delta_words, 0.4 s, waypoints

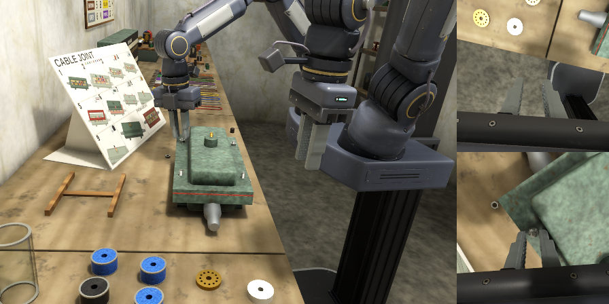R -93 330 902, 14 99 2, 92 -12 -36, 18. L 143 211 523, -1 100 0, -24 0 97, 26. Base. Camera 427, 4 38 92, 100 -9 0

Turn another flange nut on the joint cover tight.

R left 1 up 1 away 1 tipnear 8 ccw 53 tipright 1 L tipaway 0 B500500500
